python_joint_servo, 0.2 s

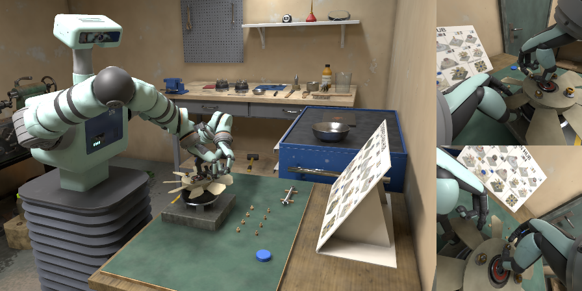R joints 120 32 -105 110 95 -86 145, 468 2 134, 0 0 -100, 98 -20 0, 9, tips 14 24 90, 15 55 92, 6 36 59. L joints 38 42 -23 114 92 -78 62, 463 74 120, -26 -59 -76, -92 40 0, 19, tips 12 -17 104, 13 -60 105, 5 -36 63. Torso joints 246. Base. Camera 885 -912 583, -37 87 -32, 93 37 -4
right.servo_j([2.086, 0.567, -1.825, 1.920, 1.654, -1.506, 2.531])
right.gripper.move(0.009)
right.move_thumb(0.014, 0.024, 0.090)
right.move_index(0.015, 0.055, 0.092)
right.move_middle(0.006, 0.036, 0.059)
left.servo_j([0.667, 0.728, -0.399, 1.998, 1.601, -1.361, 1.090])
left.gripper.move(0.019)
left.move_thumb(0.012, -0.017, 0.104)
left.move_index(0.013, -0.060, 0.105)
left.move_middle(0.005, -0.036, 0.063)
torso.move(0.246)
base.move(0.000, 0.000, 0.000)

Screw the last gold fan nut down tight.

right.servo_j([2.098, 0.587, -1.814, 1.933, 1.663, -1.504, 2.504])
right.gripper.move(0.010)
right.move_index(0.014, 0.055, 0.092)
right.move_middle(0.006, 0.036, 0.061)
left.servo_j([0.667, 0.729, -0.398, 1.999, 1.603, -1.361, 1.091])
left.gripper.move(0.004)
left.move_thumb(0.012, -0.019, 0.104)
left.move_index(0.013, -0.055, 0.104)
